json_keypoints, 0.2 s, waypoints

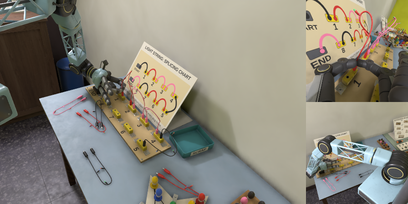R 754 24 74, 11 -97 -23, -98 -15 16, 0, tips 0 -12 158, 30 118 162, 0 7 161, -30 115 165. Base. Camera -15 -559 751, 70 36 -61, 52 -85 9
{"arm": {"points": [740.9, 140.1, 102.2, 763.5, 25.6, 72.9, 744.0, 22.6, 76.0], "thumb": [0.0, -12.3, 157.9], "index": [30.3, 118.4, 162.1], "middle": [0.0, 6.5, 160.9], "ring": [-30.3, 115.0, 165.3]}, "base": [0.0, 0.0, 0.000]}

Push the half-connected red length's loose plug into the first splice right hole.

{"arm": {"points": [740.5, 139.0, 95.2, 763.0, 24.4, 65.6, 743.4, 21.5, 68.9], "thumb": [0.0, -9.2, 156.7], "index": [30.3, 115.9, 163.6], "middle": [0.0, 0.0, 157.5], "ring": [-30.3, 119.8, 161.6]}}
